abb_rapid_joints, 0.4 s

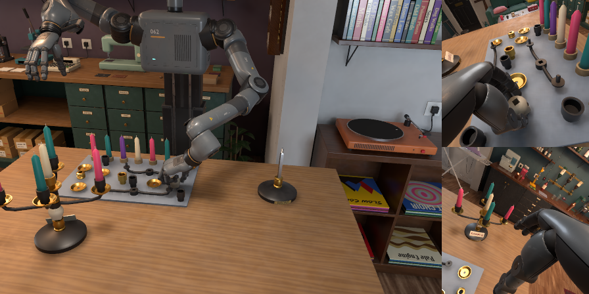R joints 49 118 -47 139 73 -41 66, 522 -299 1254, 15 13 -98, 99 -8 14, 96, tips 17 -13 122, 29 106 123, 6 107 125, -18 107 121. L joints 40 36 -46 75 95 -70 -45, 532 96 901, -34 -9 -94, -22 98 -1, 32, tips 17 -21 124, 25 -68 124, 6 -71 124, -13 -41 66. Torso joints 796. Camera 1568 350 1557, -89 -8 -44, -11 99 3
T_ROB_R: MoveAbsJ [49.0,118.1,-46.7,138.9,73.0,-41.3,66.0], vmax, fine, tool0;
T_ROB_R: g_MoveTo 96.0;
T_ROB_R: Set_thumb [16.9,-12.7,121.9];
T_ROB_R: Set_index [29.1,106.0,123.5];
T_ROB_R: Set_middle [5.6,107.0,124.6];
T_ROB_R: Set_ring [-18.0,106.8,121.1];
T_ROB_L: MoveAbsJ [39.6,36.2,-46.5,75.3,94.7,-69.7,-45.2], vmax, fine, tool0;
T_ROB_L: g_MoveTo 32.0;
T_ROB_L: Set_thumb [16.9,-21.0,123.6];
T_ROB_L: Set_index [25.5,-68.3,124.4];
T_ROB_L: Set_middle [5.6,-70.8,124.3];
T_ROB_L: Set_ring [-13.2,-40.5,65.6];
Set_torso [796.1];

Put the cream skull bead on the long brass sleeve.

T_ROB_R: MoveAbsJ [49.1,118.3,-46.6,139.1,73.2,-41.4,66.0], vmax, fine, tool0;
T_ROB_L: MoveAbsJ [38.8,41.6,-45.7,83.2,95.7,-68.4,-38.7], vmax, fine, tool0;
T_ROB_L: g_MoveTo 16.4;
T_ROB_L: Set_thumb [17.9,-32.8,121.6];
T_ROB_L: Set_index [25.4,-64.0,123.6];
T_ROB_L: Set_middle [5.6,-65.7,123.2];
T_ROB_L: Set_ring [-13.2,-40.5,61.5];
